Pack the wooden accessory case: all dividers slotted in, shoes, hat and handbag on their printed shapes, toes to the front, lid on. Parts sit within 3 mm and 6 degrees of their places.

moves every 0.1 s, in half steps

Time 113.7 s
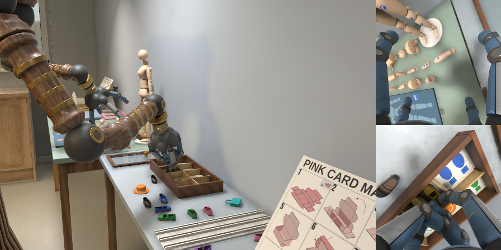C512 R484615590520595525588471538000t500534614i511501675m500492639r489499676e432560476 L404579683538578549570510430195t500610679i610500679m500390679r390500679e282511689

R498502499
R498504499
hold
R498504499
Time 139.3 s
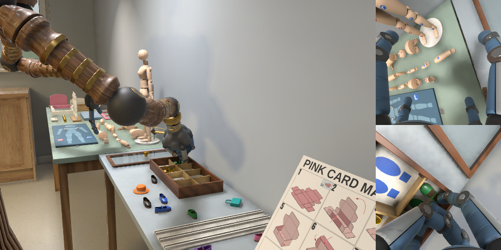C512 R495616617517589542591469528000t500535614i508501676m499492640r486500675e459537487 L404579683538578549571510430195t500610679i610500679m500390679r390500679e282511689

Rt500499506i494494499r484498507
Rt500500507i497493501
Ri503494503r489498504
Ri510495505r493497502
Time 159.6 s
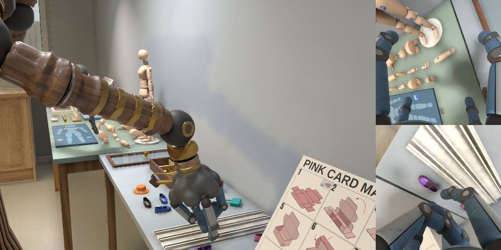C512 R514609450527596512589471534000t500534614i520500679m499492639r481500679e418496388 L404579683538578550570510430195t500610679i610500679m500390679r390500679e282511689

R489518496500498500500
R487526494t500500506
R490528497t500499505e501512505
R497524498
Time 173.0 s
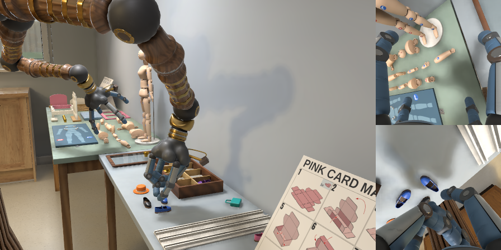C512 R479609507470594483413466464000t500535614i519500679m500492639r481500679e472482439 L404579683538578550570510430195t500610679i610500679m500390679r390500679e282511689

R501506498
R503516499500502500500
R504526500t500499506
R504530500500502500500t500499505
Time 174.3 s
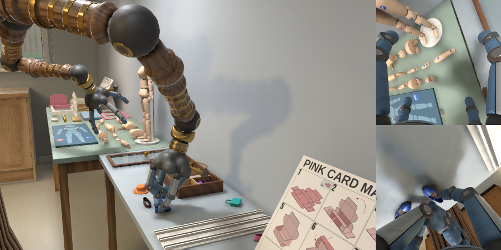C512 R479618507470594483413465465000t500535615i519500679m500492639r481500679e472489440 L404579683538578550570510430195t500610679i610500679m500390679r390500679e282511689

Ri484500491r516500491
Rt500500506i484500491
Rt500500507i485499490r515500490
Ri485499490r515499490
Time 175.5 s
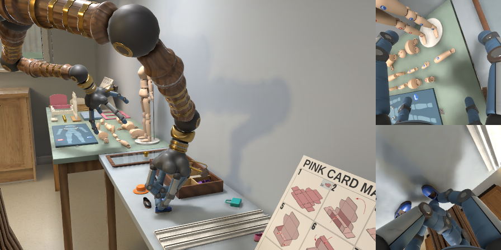C512 R479618507470594483413465465000t500534614i511500675m500492639r489500675e472489440 L404579683538578550570510430195t500610679i610500679m500390679r390500679e282511689

R498496499
R498492499
R500482500e503486499
R502472504e507476504
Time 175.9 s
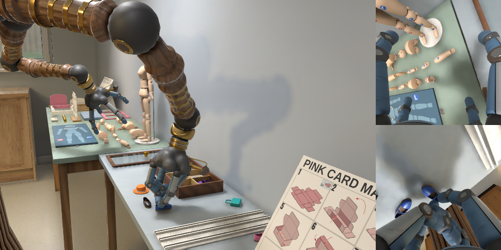C512 R479615507470594483413466465000t500534614i511500675m500492639r489500675e472487440 L404579683538578550570510430195t500610679i610500679m500390679r390500679e282511689

R502462515499504497500
R500456528499510497500
R498458543499522495500
R498466555497538489500
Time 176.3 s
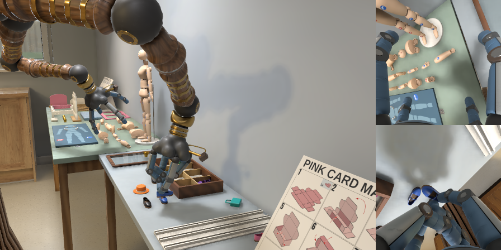C512 R480607513471595485409468474000t500534614i511500675m500492639r489500675e474482441 L404579683538578550570510430195t500610679i610500679m500390679r390500679e282511689

R496478565496554484500e510496522
R495490570495566481500e511498525
R493496573499572483500e505516519
R493498570500576484500e492550502
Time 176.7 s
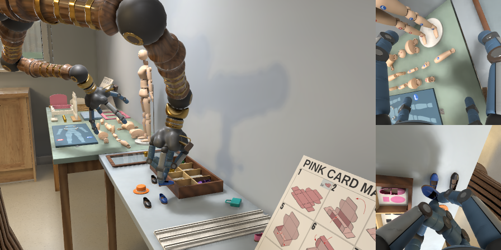C512 R479604531480598495405482527000t500534614i511500675m500492639r489500675e475482446 L404579683538578549570510430195t500610679i610500679m500390679r390500679e282511689

R493498570502578485500e488558500
R493498570503578488500
R494498571504578489500
R494498571507580492500
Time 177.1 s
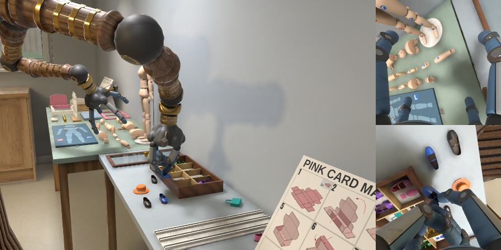C512 R479604548489599506436488576000t500534614i511500675m500492639r489500675e474493447 L404579683538578550570510430195t500610679i610500679m500390679r390500679e282511689

R493498570509580493500
R494498571510578495500e490550520
R493498570513578498500e486556520
R493498570515578502500e481564519
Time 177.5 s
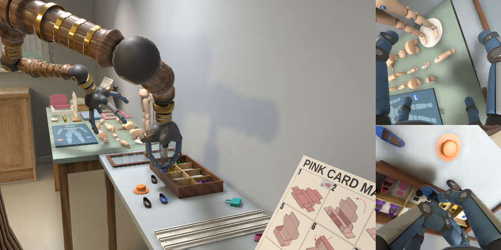C512 R478604564498598518490482598000t500534614i511500675m500491639r489500675e471504451 L404579683538578549570510430195t500610679i610500679m500390679r390500679e282511689

R493500570517576503500e476570521
R493500570519576504500e469576524
R494498571519576507500e464582525
R494498571521576508500e456586530
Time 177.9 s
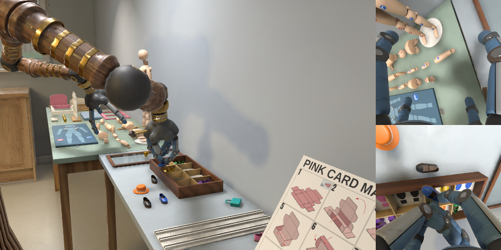C512 R478604579506596528540472587000t500534614i511500675m500492639r489500675e465521457 L404579683538578549570510430195t500610679i610500679m500390679r390500679e282511689

R493500570524576510500e451586531
R493500570525572513500
R494500569525564513500
R495502567522556511500
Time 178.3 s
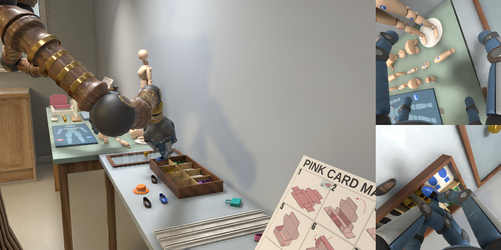C512 R477604596515591538581467548000t500534614i511500675m500492639r489500675e454539465 L404579683538578549570510430195t500610679i610500679m500390679r390500679e282511689

R494504557516540508500
R495506544511524504500e478528536
R499508525506512501500e491512523
R498506511e497504512
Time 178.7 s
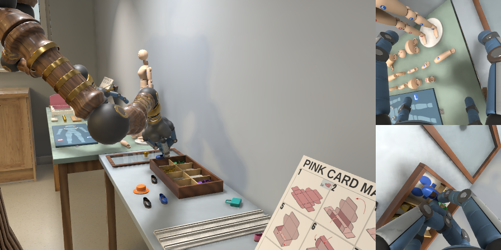C512 R477605606519589542591468527000t500534614i511500675m500492639r489500675e449546473 L404579683538578549570510430195t500610679i610500679m500390679r390500679e282511689

R499502502
hold
hold
hold
R498508499503502499500
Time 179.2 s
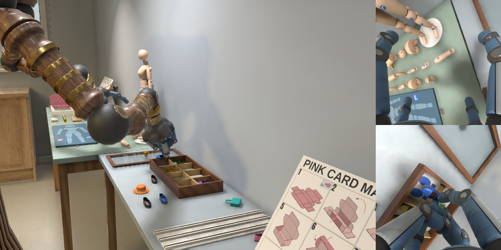C512 R477606607519589542591468527000t500534614i511500675m500492639r489500675e449546474 L404579683538578549570510430195t500610679i610500679m500390679r390500679e282511689

R497520501503504499500
R496526502
R496526502500502500500
R497526501
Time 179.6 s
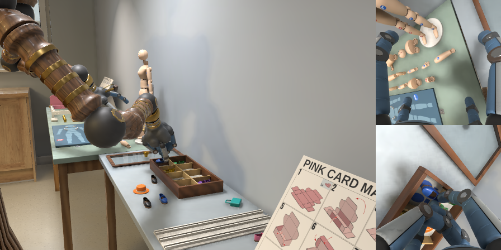C512 R476611608520588543591467524000t500534614i511500675m500492639r489500675e446549475 L404579683538578549570510430195t500610679i610500679m500390679r390500679e282511689

R497524501
R497516498e499502502
R497510498e502500501
R498504499e501500503
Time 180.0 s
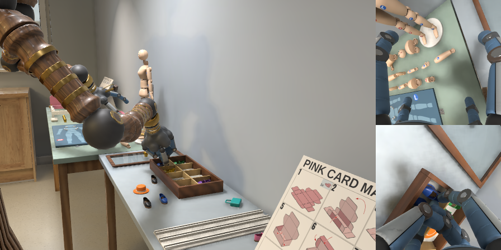C512 R476615608521588543591467524000t500534614i511500676m500492639r489500675e445550475 L404579683538578549570510430195t500610679i610500679m500390679r390500679e282511689

R497502501e500500504
R499504502e500500504
R497504501
R497504501
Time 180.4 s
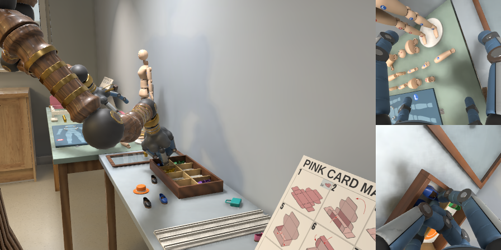C512 R476616608521588542591467524000t500534614i512500676m500492639r490501674e445550476 L404579683538578550570510430195t500610679i610500679m500390679r390500679e282511689

R497506501
hold
hold
R497504501t500500506
R498502499t500500507
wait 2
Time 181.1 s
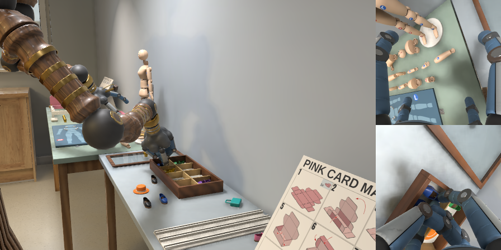C512 R476616608521588542591467524000t500535614i512500676m500492639r490501674e445550476 L404579683538578549570510430195t500610679i610500679m500390679r390500679e282511689

Ri493500499r491500503
hold
Rt500499506i493500499r491500502
Rt500499505i493500499r490499503
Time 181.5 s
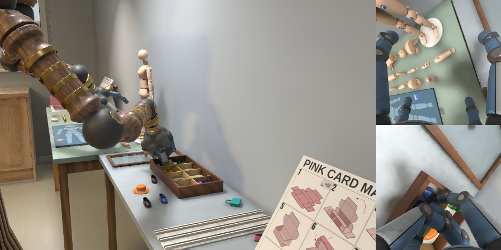C512 R475615609521588542591467524000t500535614i508500677m500492639r486502674e445550476 L404579683538578549571510430195t500610679i610500679m500390679r390500679e282511689

Ri496500500r489498503
Rt500500506i501500502r489498505
Rt500500507i506499503r489497506
Ri510499503r491496505
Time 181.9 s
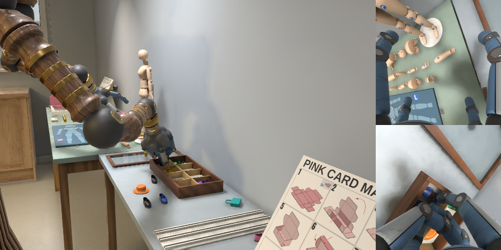C512 R475615609521588542591467525000t500535614i508500678m500492639r485501675e445550476 L404579683538578549571510430195t500610679i610500679m500390679r390500679e282511689

Ri507499501r492496504
Ri507499501r492496505
Ri509500502r491496505
Rt500499506i511500504r490497505
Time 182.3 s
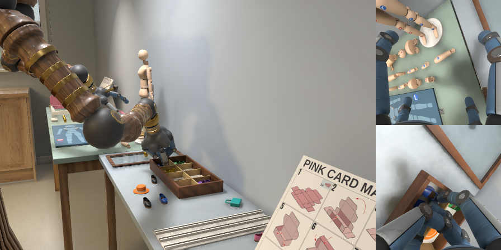C512 R476616609521588542591467525000t500535615i510499676m500492639r487500676e445550476 L404579683538578549570510430195t500610679i610500679m500390679r390500679e282511689

Rt500499505i513501506r488497504
Ri510501506r488498504
R499500497t500500506i508502505r489499503
R499496497t500500507i506502504
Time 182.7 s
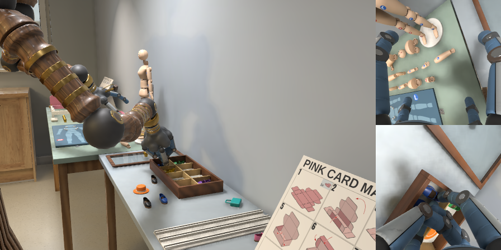C512 R476615609521588542591467525000t500534614i511500678m500492639r487500675e445550476 L404579683538578549570510430195t500610679i610500679m500390679r390500679e282511689

R497486493i506502504r489500503
R496476488502498501500i506501504r489501504
R495468469499490497500i502499502
R494464445496480495500i497499498r500502501e523472451
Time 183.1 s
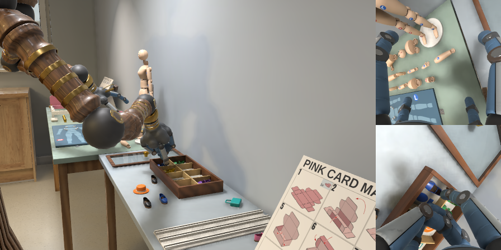C512 R475610604520588542589466529000t500535615i517501682m500492639r476501679e446549472 L404579683538578549570510430195t500610679i610500679m500390679r390500679e282511689

R492470416491464492500t500499506i495499497r507500500e534452425
R492480393487450490500t500499505e536436405
R492488374486440489500i498499499r507499500e536420391
R491494364486434489500t500500506r507499499e535404388
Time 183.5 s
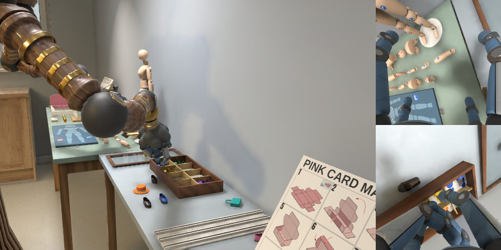C512 R473606580512591540568463564000t500534614i513500679m500492639r484501679e452536452 L404579683538578549570510430195t500610679i610500679m500390679r390500679e282511689

R491496359487432490500t500500507r505499500e528392391
R492496358487430490500e521386399
R491496359489430491500e516382404
R493496360493430491500e508382416
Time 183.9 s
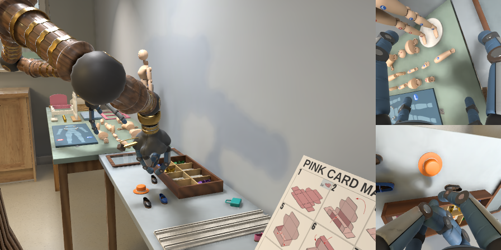C512 R470606553502593537529464589000t500535614i513500679m500492639r487500679e455513428 L404579683538578549570510430195t500610679i610500679m500390679r390500679e282511689

R493498365495432492500
R494500375497436493500t500499506
R492506402498448496500t500499505
R493510430499462497500
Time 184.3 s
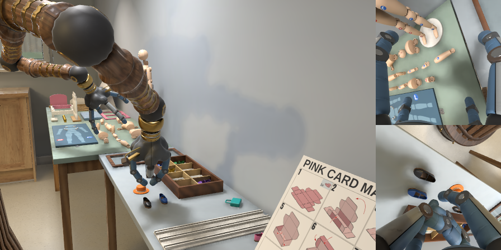C512 R468607526490594533481466592000t500534614i512500679m500492639r488500679e453493414 L404579683538578550570510430195t500610679i610500679m500390679r390500679e282511689

R496512460500478500500t500499506
R498510485500490500500t500500507
R498506496
hold
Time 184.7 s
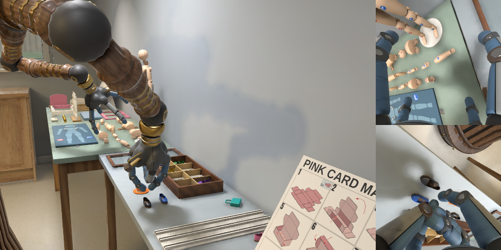C512 R468609522488594533474465590000t500535614i512500679m500492639r488500679e452491412 L404579683538578550570510430195t500610679i610500679m500390679r390500679e282511689

hold
hold
Rt500499506i507500501r493500501
Rt500499505
Ri507500500
